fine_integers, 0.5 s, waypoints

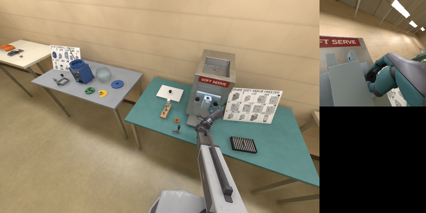R 767 41 270, 99 12 -8, 14 -80 58, 26, tips 15 26 122, 25 67 123, 6 68 122, -8 29 69, -17 30 59. Base. Head 21 48. Camera 27 200 961, 62 24 -75, 36 -93 0
76673,4052,27014,19452,7519,18737,2591,1505,2649,12172,2457,6728,12312,646,6751,12246,-805,2874,6892,-1661,2997,5938,0,0,0,3700,8456

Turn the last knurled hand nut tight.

76611,4106,26941,24138,-2370,24866,1077,1742,4238,11692,2266,5653,12086,595,5967,12011,-796,2835,6399,-1661,3097,5738,-6,14,2,3698,8456
